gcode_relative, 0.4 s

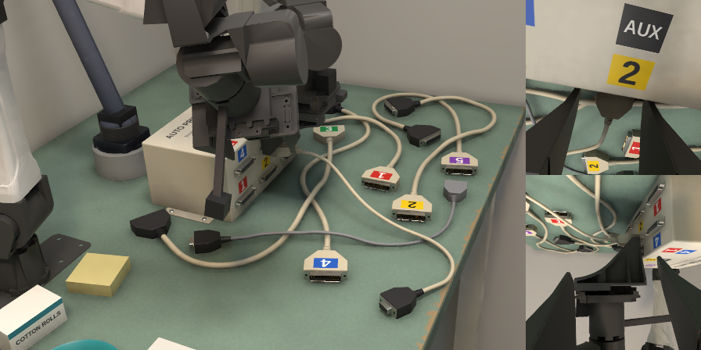R 325 -120 950, -12 74 -66, -94 -29 -16, 75. L 269 23 887, 1 0 -100, -1 100 0, 55. Camera 688 -764 1336, -43 76 -50, 89 46 -6

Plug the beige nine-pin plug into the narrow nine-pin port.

T2 G91 G1 X11.4 Y-9.4 Z50.5 A-2.8 B-2.6 C0.2 S55.4
